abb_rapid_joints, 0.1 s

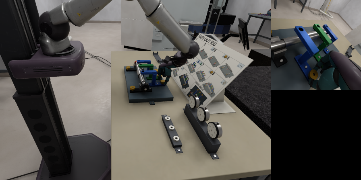R joints 23 63 15 69 17 72 -133, 567 -52 913, -1 0 -100, -34 94 0, 11, tips 16 28 125, 16 64 125, 7 44 76, -9 40 68, -21 39 61. Torso joints 775. Base. Camera 240 -740 1331, 20 81 -55, 98 -22 4
MoveAbsJ [23.3,63.2,14.9,68.8,17.2,71.5,-132.5], vmax, fine, tool0;
g_MoveTo 11.3;
Set_thumb [15.5,28.0,124.8];
Set_index [15.9,64.3,125.1];
Set_middle [6.9,44.2,75.8];
Set_ring [-9.3,40.2,67.9];
Set_little [-20.9,39.4,61.2];
Set_torso [774.9];
Set_base [0.0,0.0,0.0];

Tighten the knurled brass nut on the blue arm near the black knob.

MoveAbsJ [23.3,63.1,14.9,68.9,17.2,71.5,-132.5], vmax, fine, tool0;
g_MoveTo 16.0;
Set_thumb [15.8,24.4,123.8];
Set_index [15.5,69.0,125.1];
Set_middle [6.9,44.2,75.0];
Set_ring [-9.3,40.2,67.6];
Set_little [-20.7,39.4,60.8];
